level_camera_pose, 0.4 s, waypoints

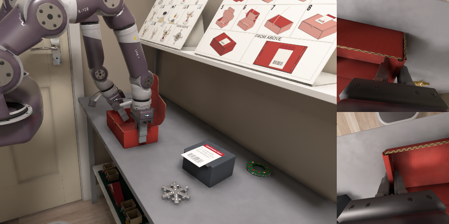R -73 423 781, 2 100 -2, -50 2 87, 13. L -169 422 965, 41 89 18, -48 4 88, 26. Base. Camera 454, 3 37 93, 100 -7 0
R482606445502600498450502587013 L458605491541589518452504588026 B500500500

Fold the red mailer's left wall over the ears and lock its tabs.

R482607445502600498449503586000 L458607492545584531448496586010
